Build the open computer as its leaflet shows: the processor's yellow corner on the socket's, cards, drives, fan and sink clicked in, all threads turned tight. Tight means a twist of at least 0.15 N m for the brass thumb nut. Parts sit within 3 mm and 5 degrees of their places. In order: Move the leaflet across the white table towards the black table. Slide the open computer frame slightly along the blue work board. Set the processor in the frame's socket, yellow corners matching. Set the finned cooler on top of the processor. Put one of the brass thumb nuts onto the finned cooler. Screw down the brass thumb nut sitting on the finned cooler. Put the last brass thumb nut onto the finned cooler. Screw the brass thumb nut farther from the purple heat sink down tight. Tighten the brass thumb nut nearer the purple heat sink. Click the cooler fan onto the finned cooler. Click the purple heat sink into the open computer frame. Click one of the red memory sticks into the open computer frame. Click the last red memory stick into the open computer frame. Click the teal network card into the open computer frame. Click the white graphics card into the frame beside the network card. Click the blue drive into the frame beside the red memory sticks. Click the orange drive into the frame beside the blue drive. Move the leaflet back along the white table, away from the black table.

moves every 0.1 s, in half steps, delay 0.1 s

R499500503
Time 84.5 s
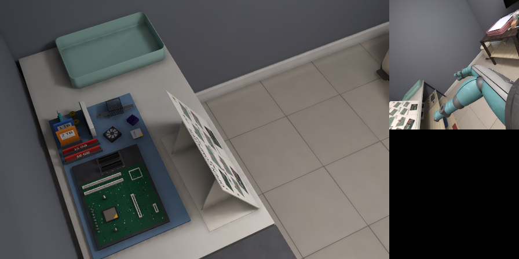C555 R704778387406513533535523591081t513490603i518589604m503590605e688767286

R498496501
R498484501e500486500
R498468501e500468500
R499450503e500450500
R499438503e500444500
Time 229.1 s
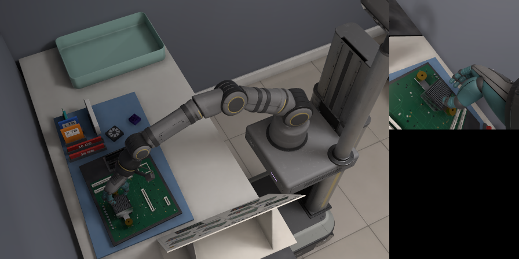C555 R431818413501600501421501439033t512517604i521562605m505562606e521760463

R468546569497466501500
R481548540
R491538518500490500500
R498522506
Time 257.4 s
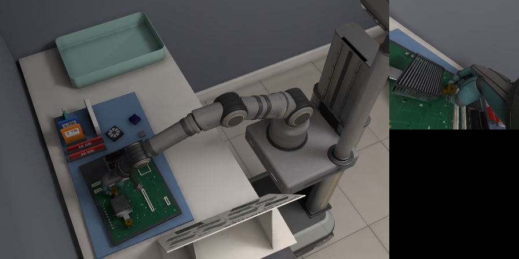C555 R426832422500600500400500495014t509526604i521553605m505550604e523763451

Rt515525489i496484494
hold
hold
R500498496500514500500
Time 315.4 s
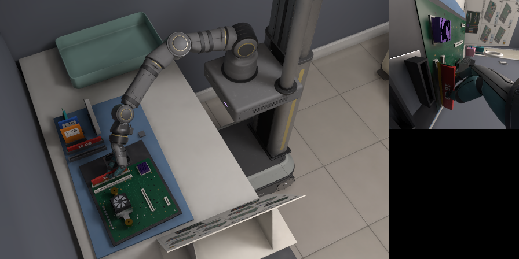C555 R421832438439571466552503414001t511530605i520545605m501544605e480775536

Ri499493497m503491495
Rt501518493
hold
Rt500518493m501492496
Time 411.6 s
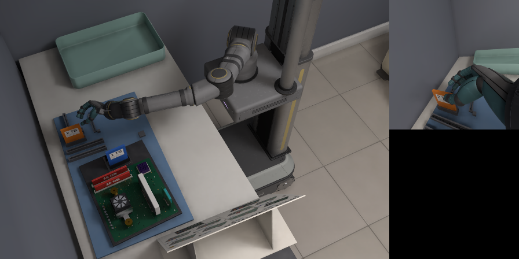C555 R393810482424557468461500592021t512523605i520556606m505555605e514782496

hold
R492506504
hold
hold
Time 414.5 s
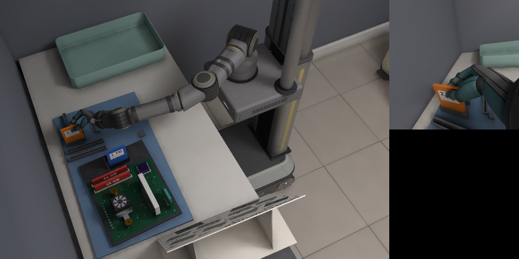C555 R385822481423556468461500592003t513531605i520547606m505547605e505791501

R499486502m499493496
R499460502i498491496m499492496
R517438493
R551426478498496499500
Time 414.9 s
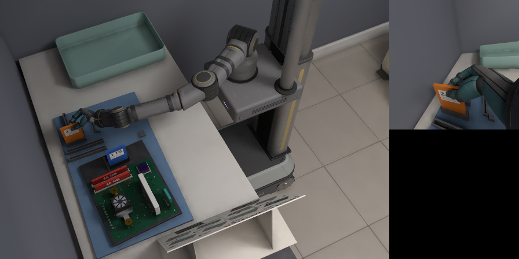C555 R385819481424556468461500592002t512532604i520547605m505547605e505790501

R592434459500494500500e597456450
R622450444500492500500e628466446
R638466437500494500500
R640478438500494500500
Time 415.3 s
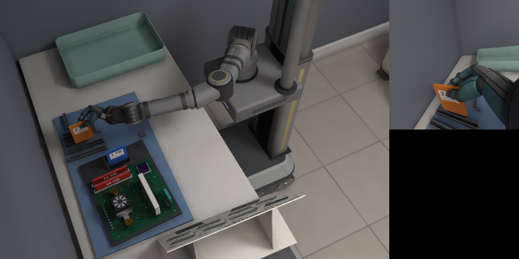C555 R402809473425556465457500590002t512532604i520546605m505547605e523782493

R629490443500494500500
R611500451
R583510464500496500500
R553518477
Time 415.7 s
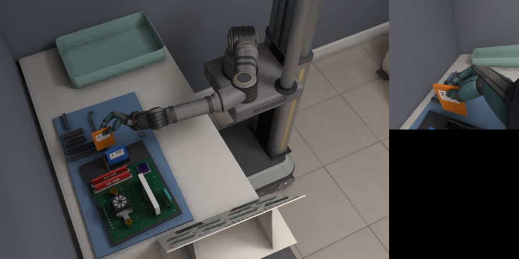C555 R421808465426555462455500589002t512532604i520546605m505547605e541782490

R528520489
hold
hold
hold
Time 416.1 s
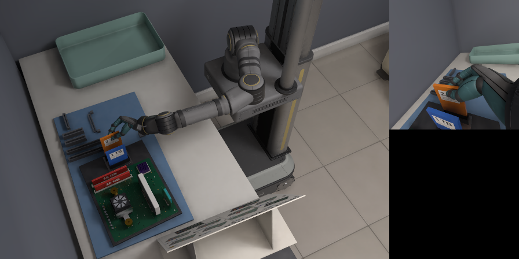C555 R425810463426555462454500589002t512532604i520546605m505547605e544783490

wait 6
R498504499501502498500
R498508499501506498500
R498514499
R498518499
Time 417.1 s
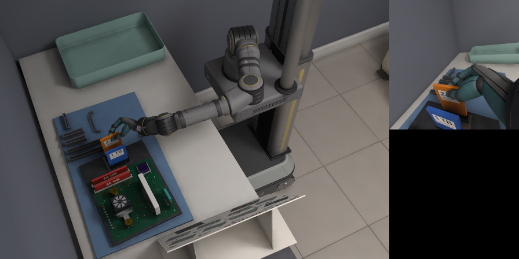C555 R425811463426556463456500590002t512532604i520546605m505547605e543783490

R497524501
R499528502i499492497
R499528502
R499524502
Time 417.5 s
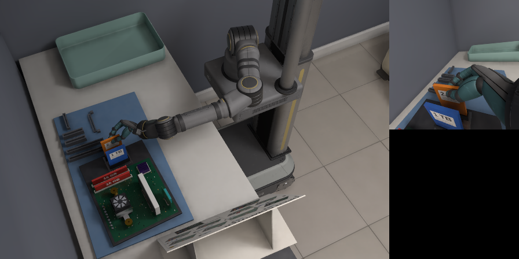C555 R424815463426556464457500590002t512532604i520546605m505547605e543786490

R499516502
hold
hold
hold
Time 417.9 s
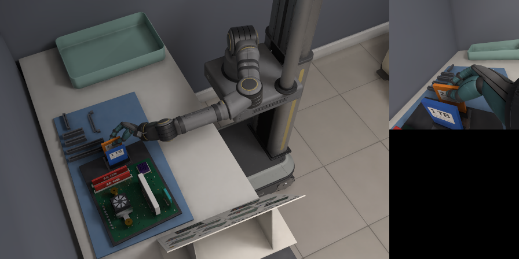C555 R425818463425556464457500590002t512532604i521546605m505547605e543787490

hold
Rt503522490i497490496m499490495
R497502501t505535479i495483492m499484490
R496506501t508544466i494477487m498478485
R496512501i493476487m499477485
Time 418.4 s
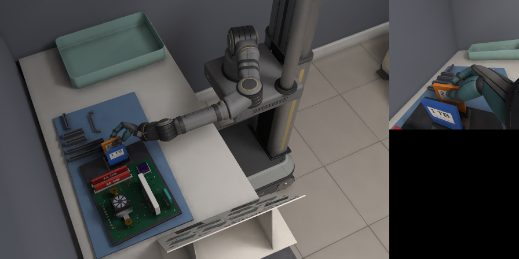C555 R425818463426556464456500590001t513533604i522546605m504546605e543787490

R494518500
R494522498i493476486
R492526497
R492528497
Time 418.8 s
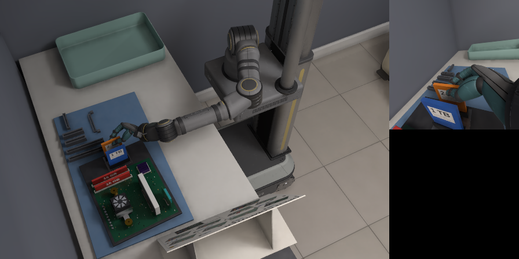C555 R425819462425555464456500590000t514534604i521546605m505547605e542789490

R490528498
R490528498
hold
hold
hold
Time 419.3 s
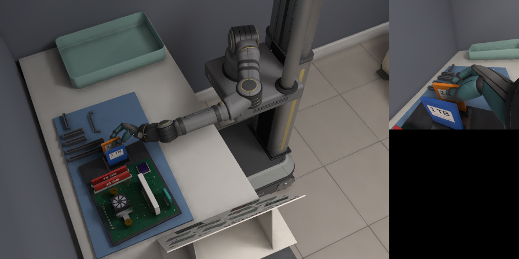C555 R424819462425555464456499590000t514534604i521546605m505547605e542789490

hold
R497512501
R501502503
R501496503
R501494504
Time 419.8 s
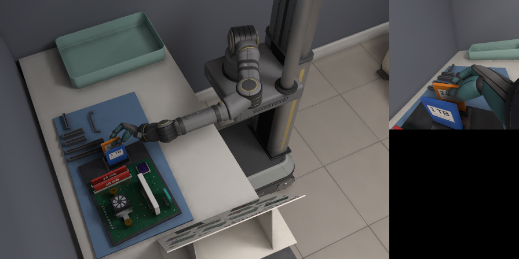C555 R424819462425556464456499590000t514534604i521546605m505547605e542789490

hold
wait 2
Rt507539473i494478488m499480487
Rt506534479i495482491m499483490
Rt505528485i496485493m499486492
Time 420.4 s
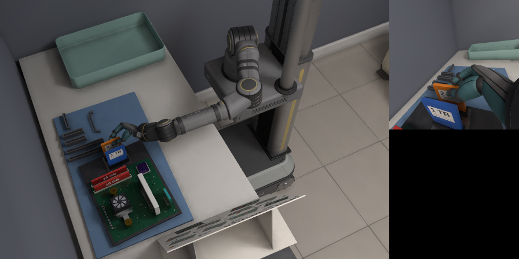C555 R424818462426556464456500590000t513534604i521546605m505547605e542788490

Rt504525488i497487494m499488493
R501496503t503523489i497488495m499489494
Rt503521491i496490496m499490495
Rt503520491i496490496m501491495
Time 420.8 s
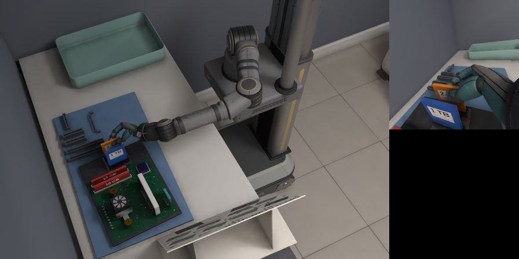C555 R424818463426556464457500590001t513533604i521546606m506547605e542787490

Rt503519492i497490496
R501496503i498491496
Rt503518493m498491496
hold
Ri499491497m498492496
hold
Rt504518493i498492497
Rt502509497i498496498m500496498
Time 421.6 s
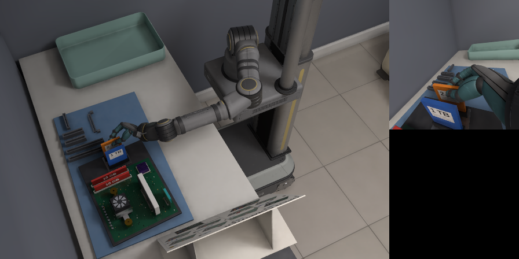C555 R424818463426556464456500590004t512532605i520548606m505548606e542787490

Rt499500500i499500500m501500500
Rt500499500i500501500m500501500
Rt500499500i500501500m500501500
Rt501498500i500502500m500502500
Rt501498500i500503500m500503500
Rt500492499i500508499m500508499
Rt500489499i500511499m500511499
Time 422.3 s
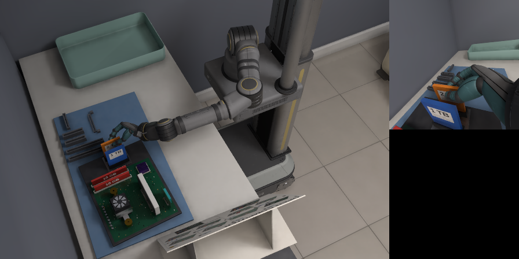C555 R425818463426556464456500590009t513529605i520551606m505551606e543787490

Rt500490500i500509500
Rt500494500
hold
Rt500496500
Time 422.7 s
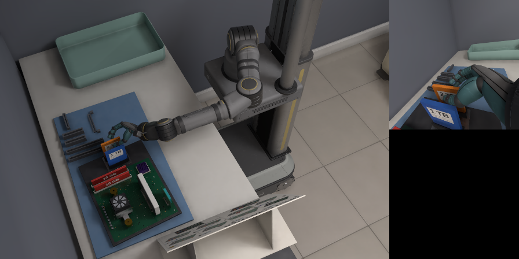C555 R424818463426556464457500590027t513521604i520560606m505561605e543787490

hold
Rt500495501
hold
Rt500495501
R501486498t500495500
R501464498
R502434507501490496500t500495500
R504414523505474491500
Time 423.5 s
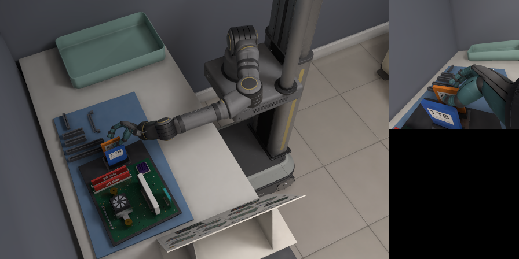C555 R424816463426556464456500590030t513518605i520561606m505561605e543786490

R506410543510454484500t500501500
R511422557516436480500t500503500
R514440567519426477500
R515452571523420477500
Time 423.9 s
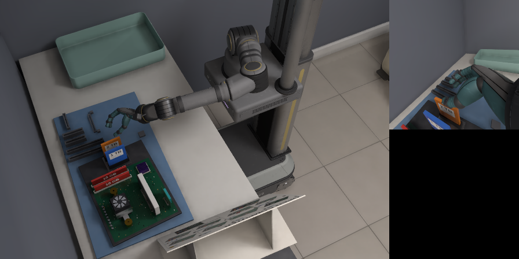C555 R426801468442564451435500576032t513516605i520561606m505561605e545757498

R515456569527416478500
R516454567530414483500
R517448566530412488500
R517440566531412492500
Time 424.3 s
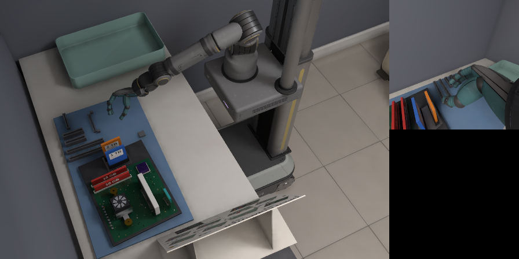C555 R430796479476578443408501540031t513518605i520561606m505561605e532730528

R517436566534410495500
R517438564534410500500
R519448560531414503500
R515466552526424503500
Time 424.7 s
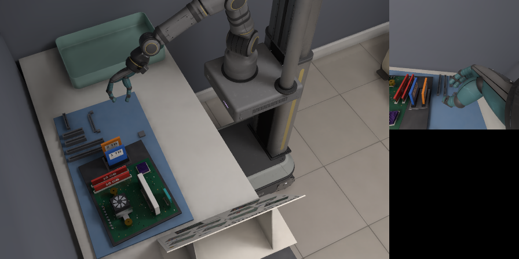C555 R433788490503589454400500493031t513518605i520561606m505561605e527725545

R512482543521438506500
R508502531516458504500
R506514519509474503500
hold
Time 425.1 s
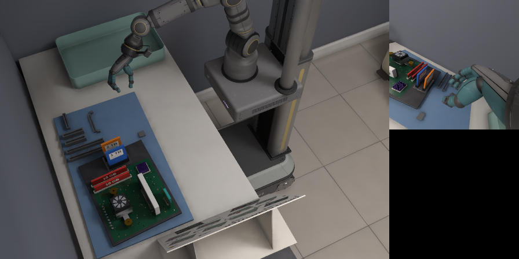C555 R436785497513593467407500462031t513518605i520561606m505561605e526725546

R501510504
hold
hold
hold
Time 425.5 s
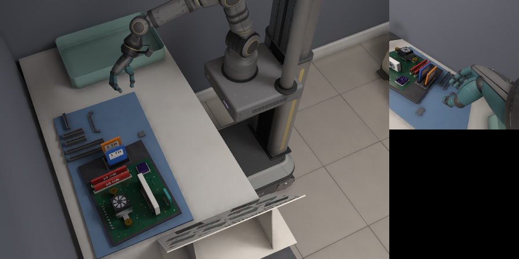C555 R436787498514594469410500457031t513518605i520561606m505561605e525725546

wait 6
R498500499
hold
hold
hold
B500501500
B500505500
B499513500
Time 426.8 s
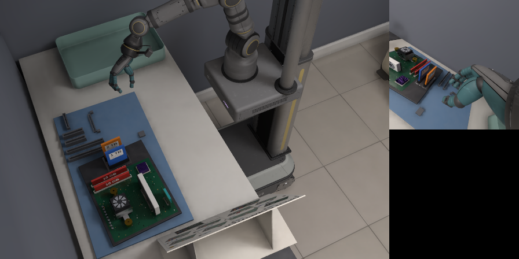C555 R436787498514594469409500457031t513518605i520561606m505561605e525726546

B498523500
B497533501
B497542501
B497550501
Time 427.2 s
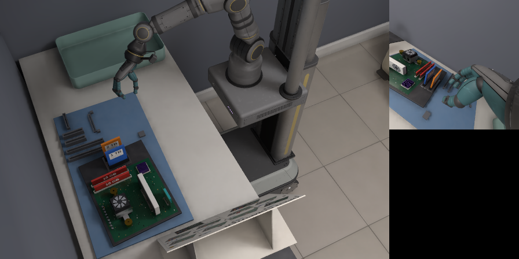C555 R441787489514594469410500457031t513518605i520561606m505561605e529726539

B496557500
B495563501
B495568501
B495571501
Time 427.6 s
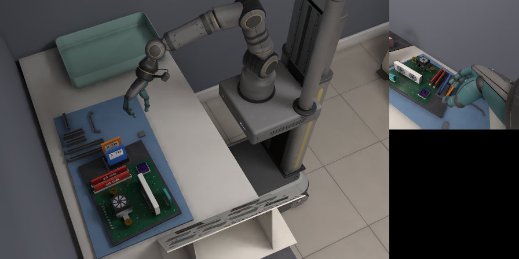C555 R452787468514594469410500457031t513518605i520561606m505561605e540726519

B495574501
B494575501
R500500500 B494575501
B494573501
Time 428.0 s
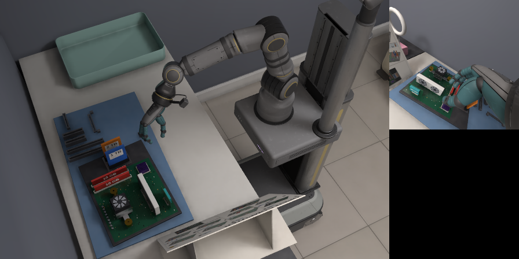C555 R467787441514594469410500457031t513518605i520561606m505561605e554726493

B495571501
B495567501
B496561501
B496555501
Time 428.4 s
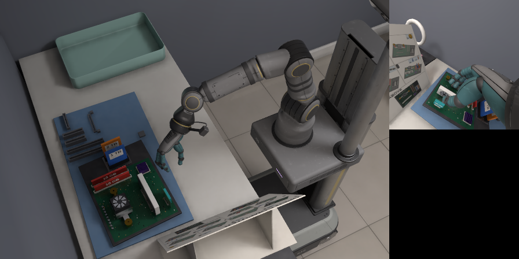C555 R481787416514594469410500457031t513518605i520561606m505561605e568726468

B497548501
B497540500
B498531500
B498521500
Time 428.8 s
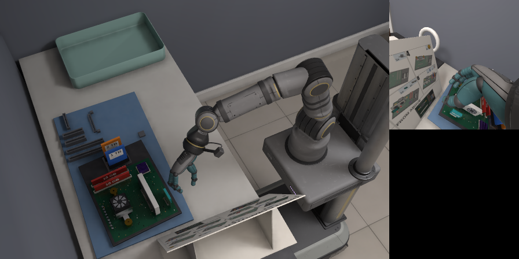C555 R490787398514594469410500457031t513518605i520561606m505561605e579726448

B499512500
hold
hold
hold
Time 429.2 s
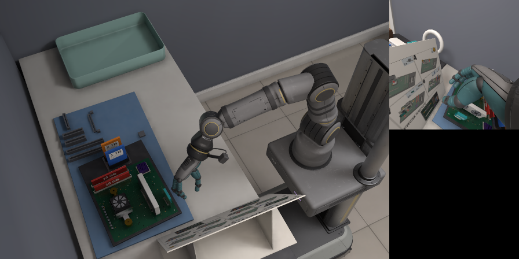C555 R492787396515594469410500457031t513518605i520561606m505561605e580726445

hold
hold
R508476490505486498500
R520456480510468495500
R538442461520442493500
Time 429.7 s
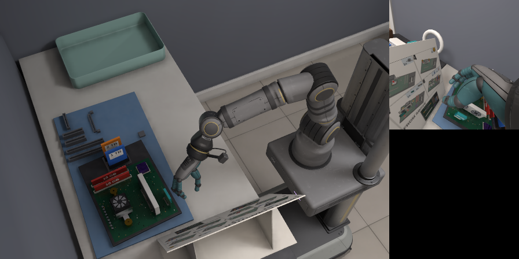C555 R492786396515594470410500456031t513518605i520561606m505561605e580726445

R552446447527420491500
R562452436533406493500
R568460432536402494500
R571464430539402500500
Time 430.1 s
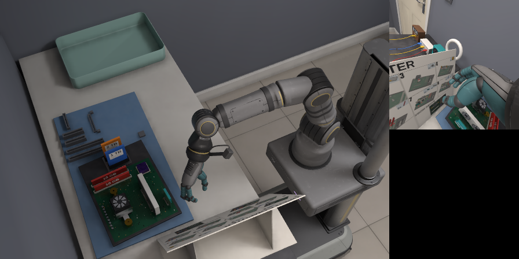C555 R501777388527596495439513422031t513518605i520561606m505561605e574729439

R573466431537402503500
R575466432537404510500
R576466434534404513500
R577472437532408518500
